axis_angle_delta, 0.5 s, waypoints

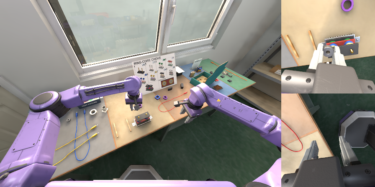R 413 -268 883, 0 0 -100, -98 -18 0, 51. L 478 40 880, 1 1 -100, 5 -100 -1, 24. Base. Head 0 47. Camera 130 0 1395, 68 0 -73, 0 -100 0

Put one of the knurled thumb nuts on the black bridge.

right position: 0.0 0.0 0.0
left position: -1.8 -2.2 -1.7; rotation: -0.04 0.04 1.00 11.6; gripper: 0.0
base: 0.0 0.0 0.0
head: 0.1 0.0
